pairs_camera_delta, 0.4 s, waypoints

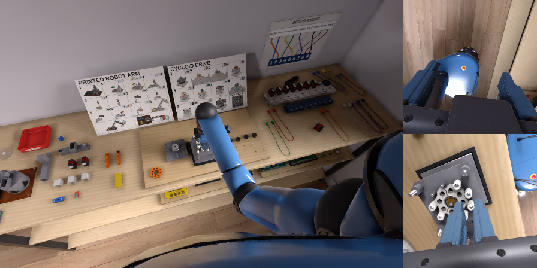R 17 47 883, 0 55 84, 8 83 -55, 16. L -548 525 548, -1 55 84, -18 -82 54, 94. Base. Head -15 57. Camera 1758, 0 -55 -84

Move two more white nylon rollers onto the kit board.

R: position x=+0 y=+14 z=+22 rotation rx=+0.0 ry=+0.0 rz=+0.1 | L: position x=+0 y=+0 z=+0 | base forward=+0 left=+0 turn_left=+0.0
